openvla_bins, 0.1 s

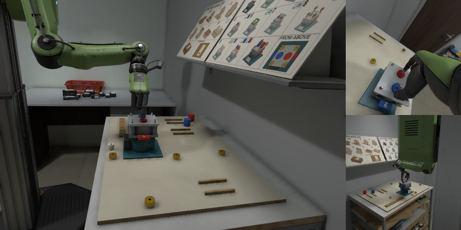R -107 -7 740, -7 95 30, 17 31 -94, 42, tips 15 8 124, 15 85 125, 6 44 71, -10 40 64. Base. Camera 1193, 7 -95 -30

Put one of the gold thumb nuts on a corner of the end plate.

128 128 128 128 128 128 111 128 128 128 128 128 128 128 128 128 128 128 128 128 128 128
